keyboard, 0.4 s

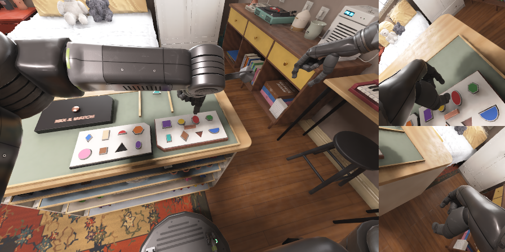R 395 274 418, 0 100 -1, -61 1 79, 24, tips 15 20 124, 15 74 126, 6 43 74, -10 40 66, -22 39 60. L 27 340 339, -1 100 0, 19 0 -98, 13, tips 15 -28 124, 15 -67 125, 7 -44 69, -10 -41 63, -22 -40 57. Base. Camera 418, 3 80 60, 100 -3 0

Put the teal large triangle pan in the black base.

L> a35 w33 e2 thumb 0 1 0 middle 0 0 2 ring 0 0 2 little 0 0 1
